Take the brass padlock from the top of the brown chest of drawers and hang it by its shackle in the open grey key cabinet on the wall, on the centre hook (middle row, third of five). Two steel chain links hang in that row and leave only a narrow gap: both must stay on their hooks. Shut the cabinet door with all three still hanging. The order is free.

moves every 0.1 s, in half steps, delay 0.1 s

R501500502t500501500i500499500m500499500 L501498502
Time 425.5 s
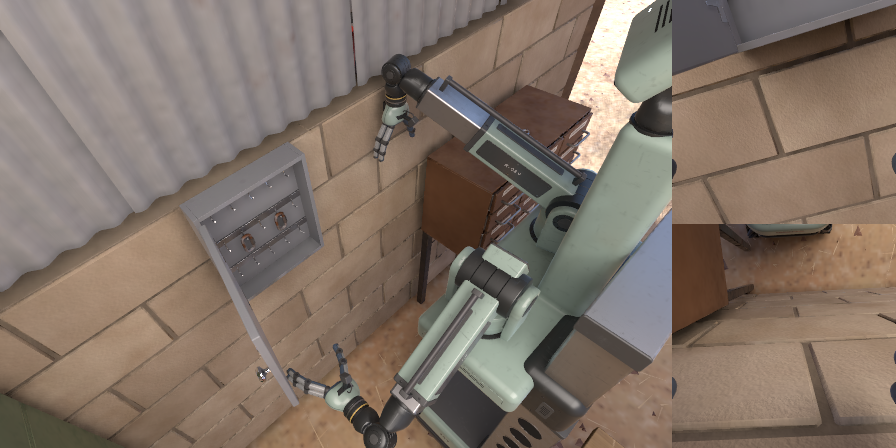C548 R523694498500600500424500435126t500425646i512574647m488574647e541644485 L456752352436507576574533559126t500575645i512426647m488426647e512735320

R505500501501502502500t500512500i500488500m500488500
R515500502502504503500
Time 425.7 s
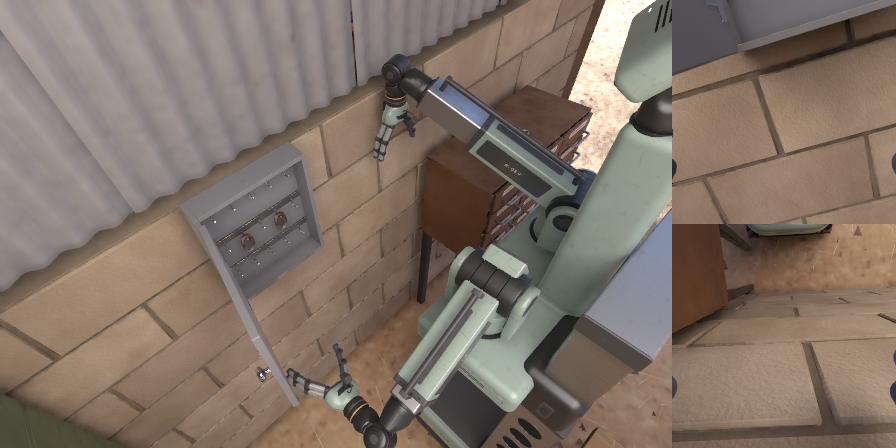C548 R523694498500600500424500435126t500426646i512572647m488572647e541644485 L457752352436507576574533559126t500575645i512426647m488426647e512735320

R538500505503512505500t500510499i500490499m500490499
R562502509505518509500t500507499i500490499m500490499
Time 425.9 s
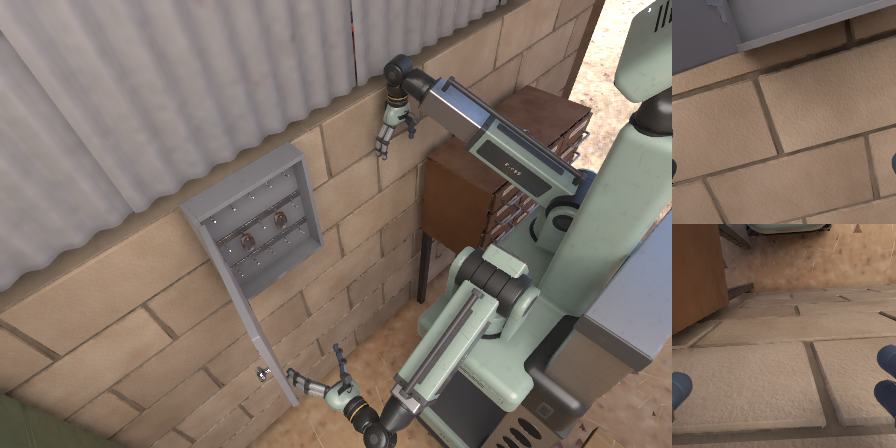C548 R524694498499600501423500436109t500436646i512562647m488562647e543644485 L457752352436507576574533559126t500575645i512426647m488426647e512735320

R587504515510528513500t500506500i500489500m500489500
R606502524511538514500t500506500i500488500m500488500
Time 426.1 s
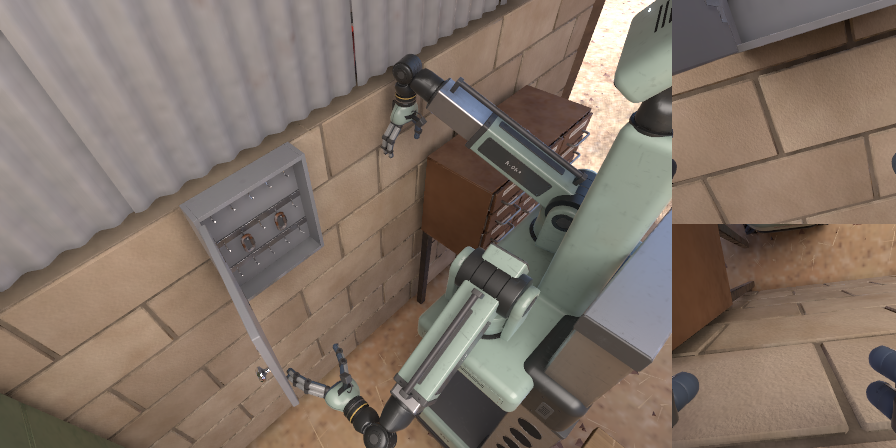C548 R530695499496600503419499441100t500440645i512557646m488557646e548645484 L457752352436507576574533559126t500575645i512426647m488426647e512735320

R617502534512546516500t500506500i500488500m500488500
R619500542511550514500t500507500i500488500m500488500
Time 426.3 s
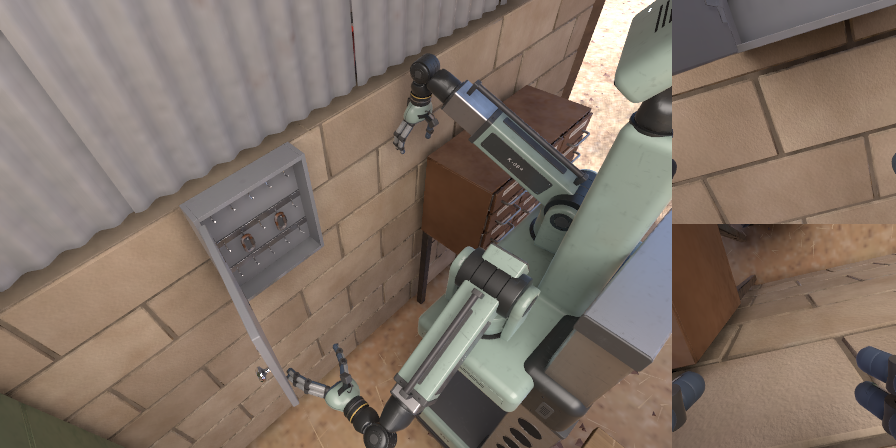C548 R540695501492599507413496451089t500444646i512549647m488549647e558646482 L457752352436507576574533559126t500575645i512426647m488426647e512735320

R616500551510554513500t500508500i500495500m500495500
R612498561511556510500t500509500i500495500m500495500
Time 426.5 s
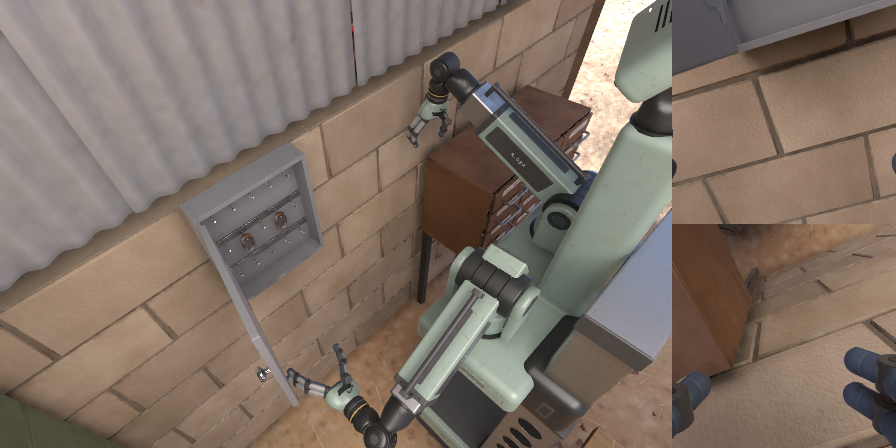C548 R550695505488599512406493465078t500448646i512542647m488542647e570647482 L457752352436507576574533559126t500575645i512426647m488426647e512735320

R607500568510558508500t500509500
R605504572507558507500t500498500i500499500m500499500
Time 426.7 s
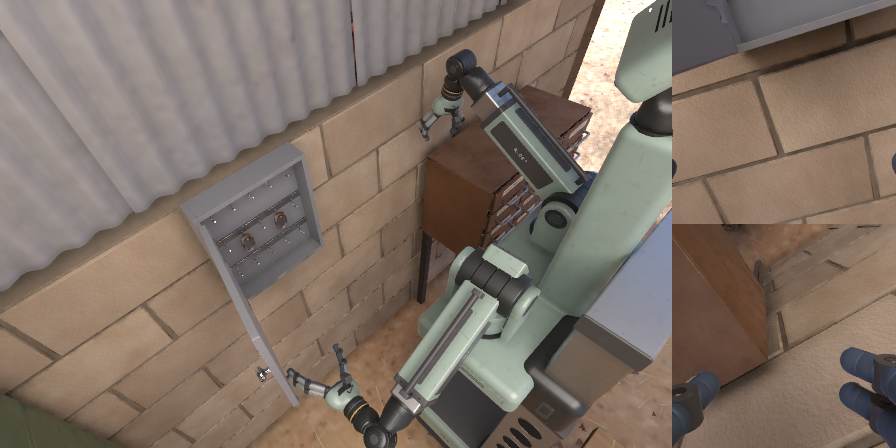C548 R560695510488598517402491482071t500453646i512541647m488541647e579648483 L457752352436507576574533559126t500575645i512426647m488426647e512735320

R602510576506560506500t500505500i500492500m500492500
R600514575505560504500i500499500m500499500
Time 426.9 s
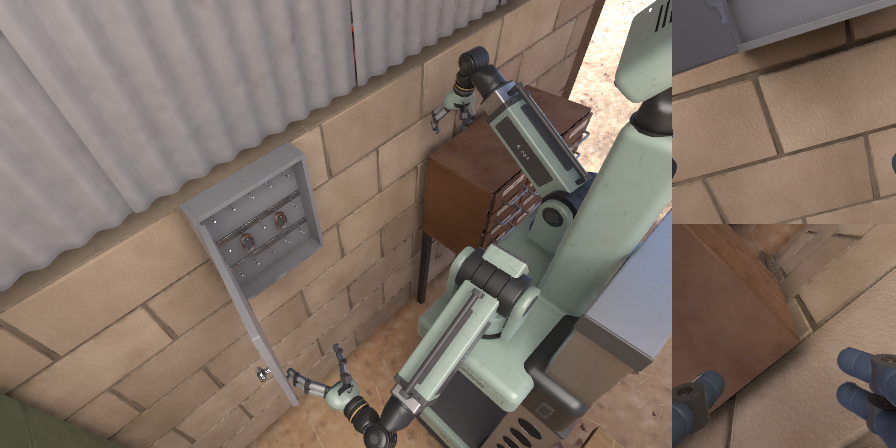C548 R569695517488597521401488499069t500454646i512540647m488540647e586649485 L457752352436507576574533559126t500575645i512426647m488426647e512735320

R601520574505562501500t500511499i500493499m500493499
R601524570504562500500t500502500i500503500m500503500
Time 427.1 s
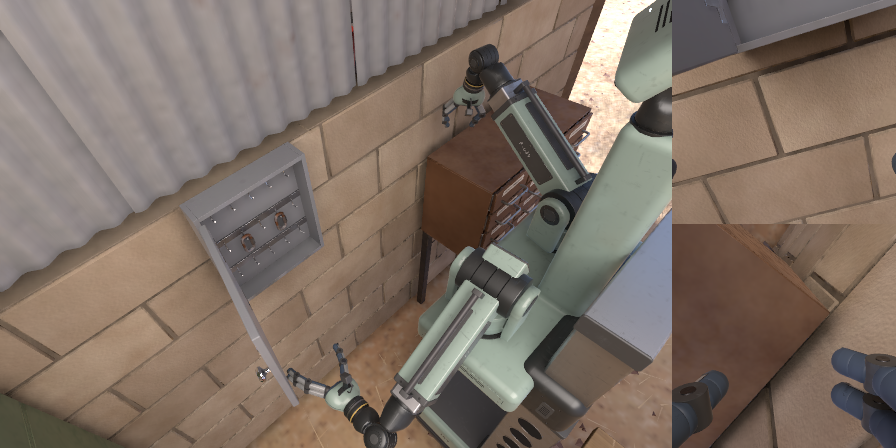C548 R578697524491597524402487518061t500459646i512537647m488537647e592650489 L457752352436507576574533559126t500575645i512426647m488426647e512735320

R603528566503562498500i500503500m500503500
R605530558502564496500t500498500
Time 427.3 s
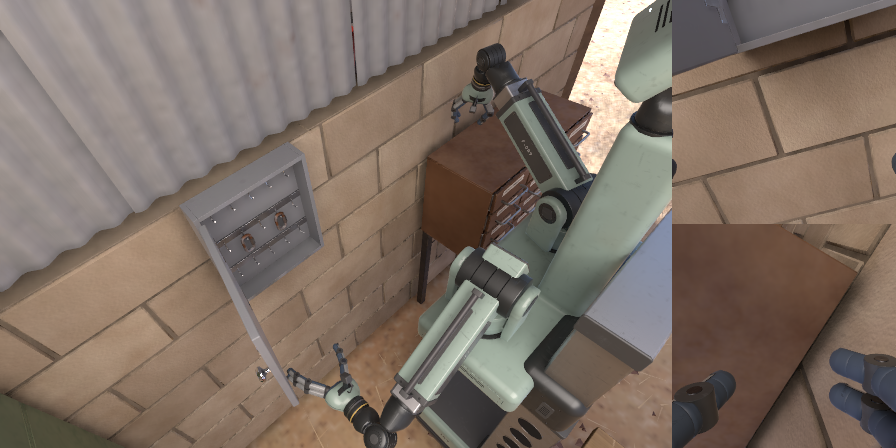C548 R588699530496596527408486536058t500461645i512536646m488536646e597652493 L457752352436507576574533559126t500575645i512426647m488426647e512735320

R607534549503564493500
R609538541501566490500
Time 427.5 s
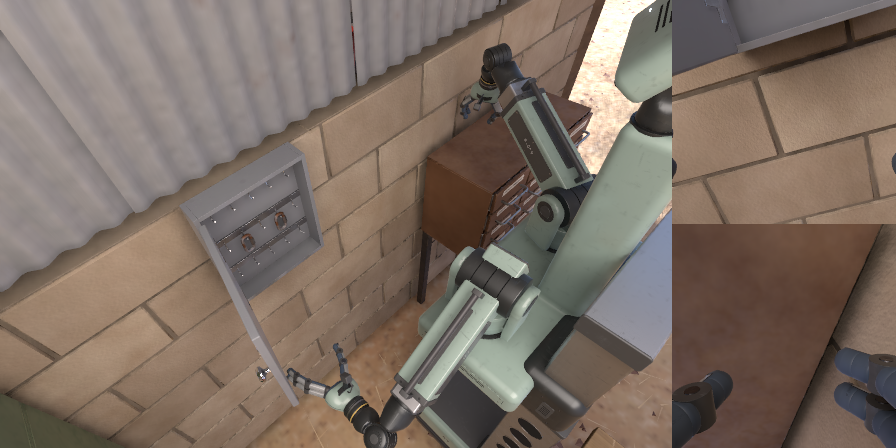C548 R597702535502596527416487553062t500460645i512538646m488538646e602654497 L457752352436507576574533559126t500575645i512426647m488426647e512735320

R611540536500566488500
R611540533501568486500
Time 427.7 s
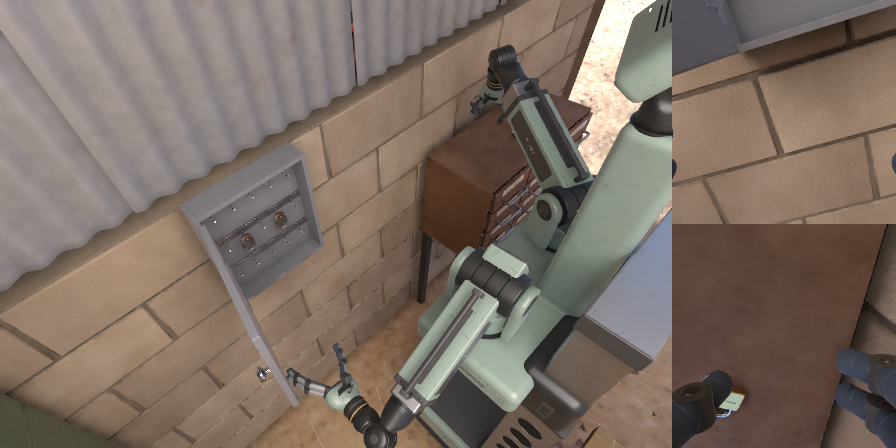C548 R607706538510596526429489569062t500460645i512539646m488539646e606657500 L457752352436507576574533559126t500575645i512426647m488426647e512735320

R604536528501562486500
R590532525501556486500
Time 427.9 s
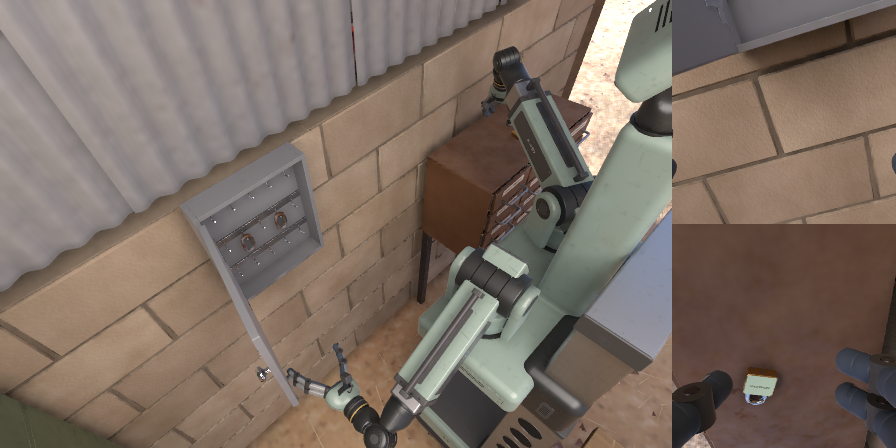C548 R617709541519595523444492583062t500460645i512539646m488539646e610660504 L457752352436507576574533559126t500575645i512426647m488426647e512735320

R568524519500542488500
R546516514500530493500
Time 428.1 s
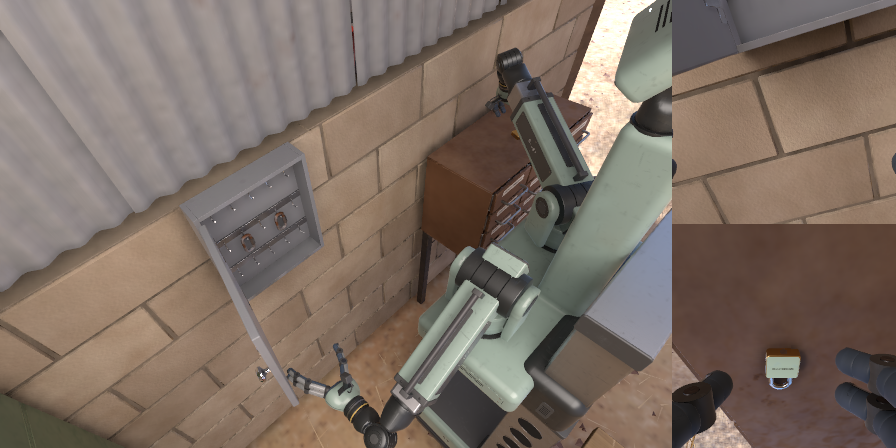C548 R626712543527595519458494591062t500460645i512539646m488539646e613662508 L457752352436507576574533559126t500575645i512426647m488426647e512735320

R526510508500516496500
R512504504
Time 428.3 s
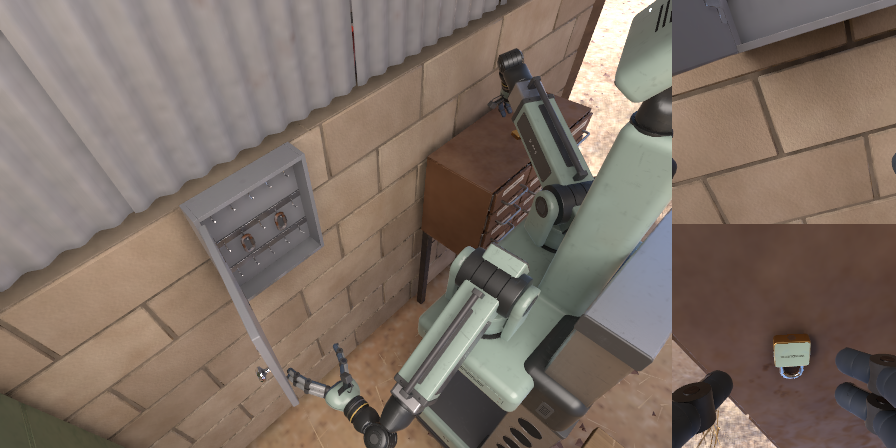C548 R629714544530594516466495594062t500460645i512539646m488539646e614664510 L457752352436507576574533559126t500575645i512426647m488426647e512735320

hold
hold
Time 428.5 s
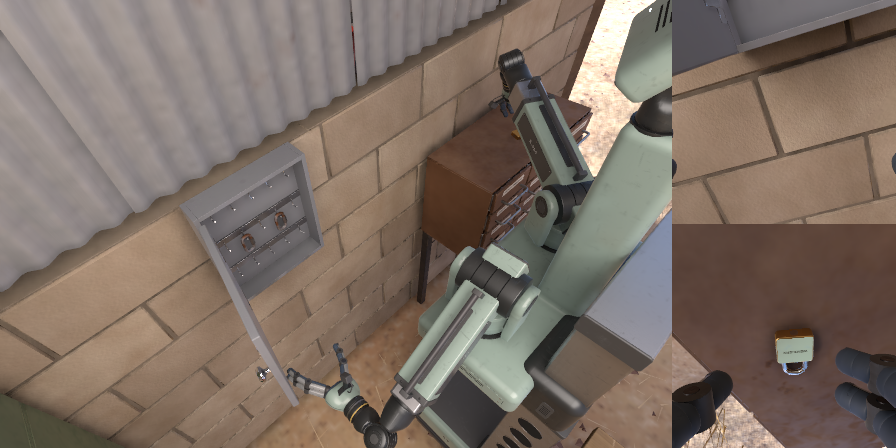C548 R631714544531594516468495594062t500460645i512539646m488539646e615664511 L457752352436507576574533559126t500575645i512426647m488426647e512735320

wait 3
R497498502
hold
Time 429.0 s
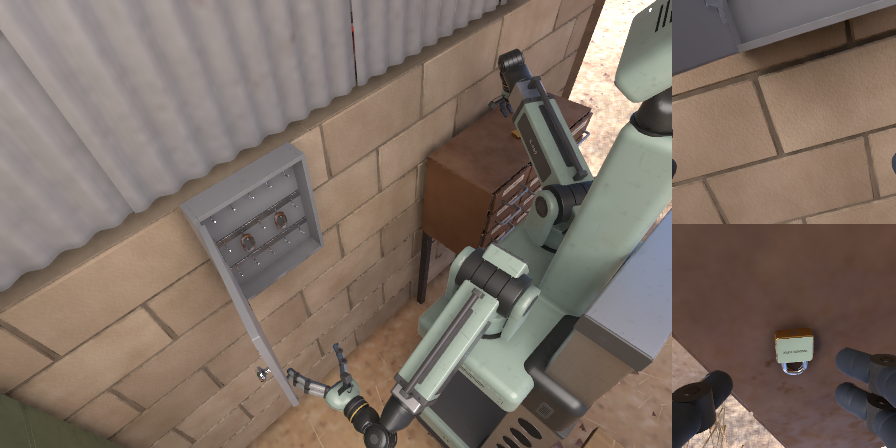C548 R630714544531594516467495594062t500460645i512539646m488539646e615664511 L457752352436507576574533559126t500575645i512426647m488426647e512735320

hold
hold
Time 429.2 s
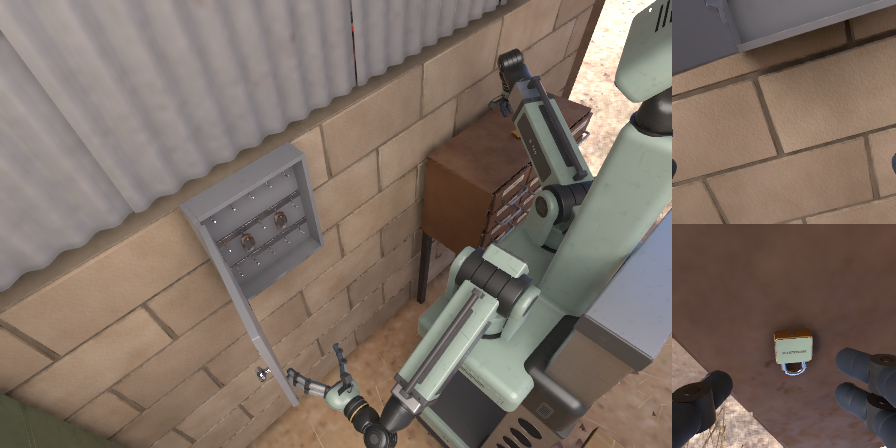C548 R630714544531594516467495594062t500460645i512539646m488539646e615664511 L457752352436507576574533559126t500575645i512426647m488426647e512735320

R505506504t500501500i500499500m500499500
R510516508499500503500t500507500i500495500m500495500
R521534515497500507500t500503500i500497500m500497500
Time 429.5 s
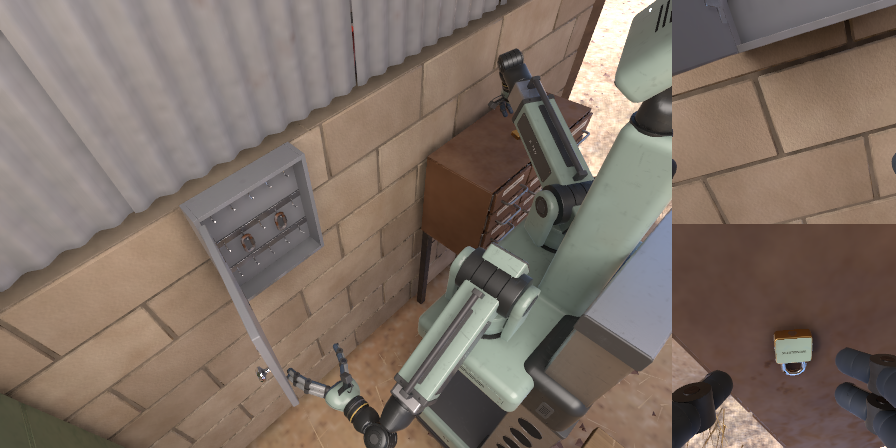C548 R630714544531594516467495594062t500460645i512539646m488539646e615665512 L457752352436507576574533559126t500575645i512426647m488426647e512735320

R531552523496498509500t500508499i500493499m500493499
R539568530497498511500t500499500i500500501m500500501
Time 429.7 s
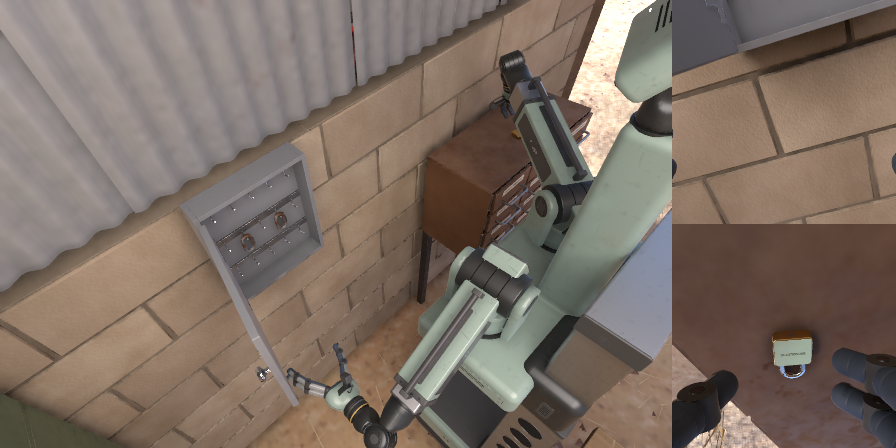C548 R632717545529594515467495594055t500464645i512536646m488536646e617666513 L457752352436507576574533559126t500575645i512426647m488426647e512735320

R542576531497498511500i500501500m500501500
R533572524498498508500
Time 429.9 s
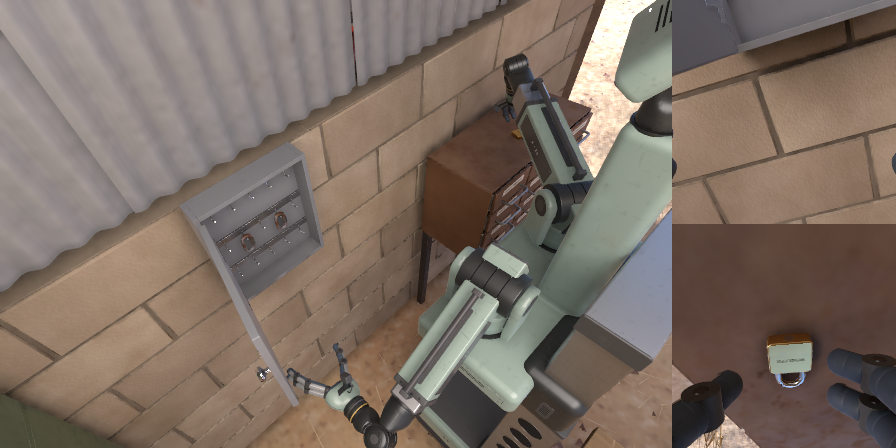C548 R635722548526595514467495594050t500466645i512534646m488534646e621670515 L457752352436507576574533559126t500575645i512426647m488426647e512735320

R524562516i500501500m500501500
R513544511
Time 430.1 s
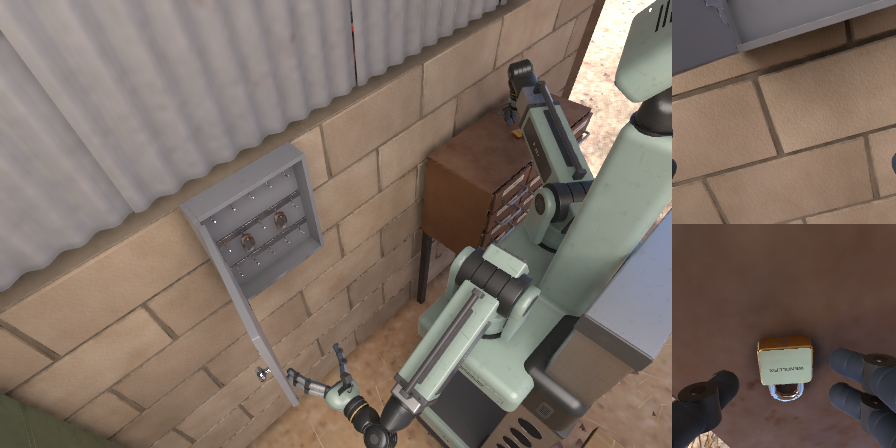C548 R638729550523596513467495594055t500464645i512535646m488535646e625675518 L457752352436507576574533559126t500575645i512426647m488426647e512735320

R509530506
R504516502
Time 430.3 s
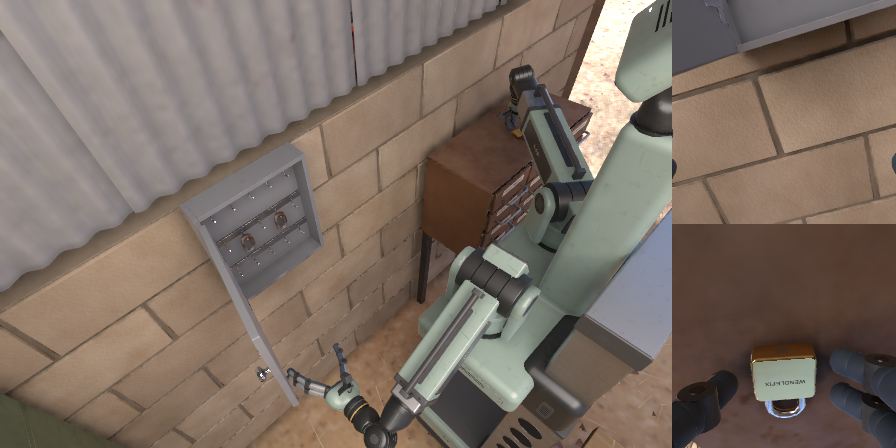C548 R640734551523596513466495594056t500463645i512536647m488536647e626679519 L457752352436507576574533559126t500575645i512426647m488426647e512735320

hold
hold
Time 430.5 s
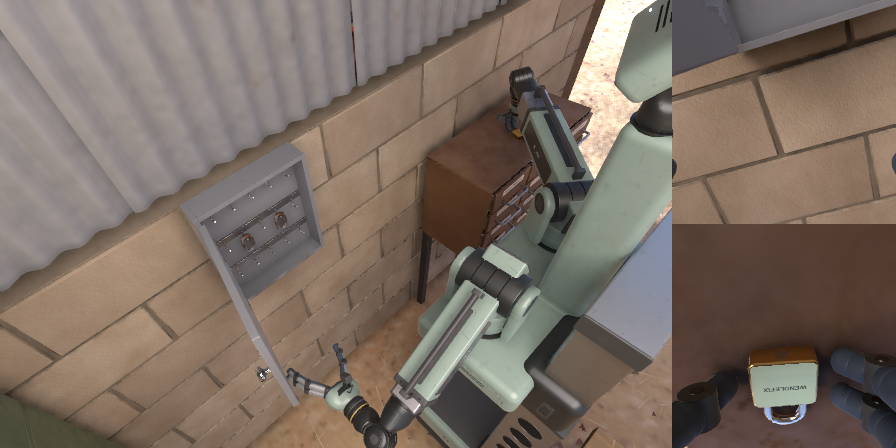C548 R640735551523596513466495594055t500464645i512536647m488536647e627680519 L457752352436507576574533559126t500575645i512426647m488426647e512735320

Rt500498501
hold
Rt500504501i500495500m500495500
R501506502
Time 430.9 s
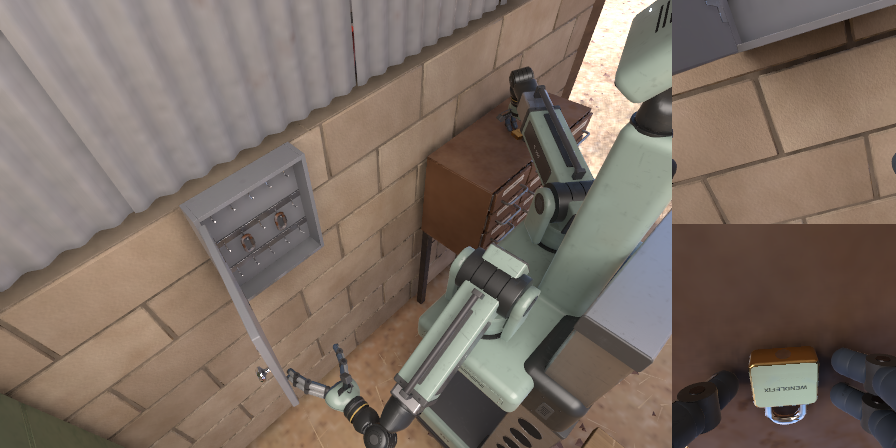C548 R640735551523596513466495594055t500464645i512536647m488536647e627680519 L457752352436507576574533559126t500575645i512426647m488426647e512735320

R501504502t500505500m500495500
Rt500505500i500495500m500495500
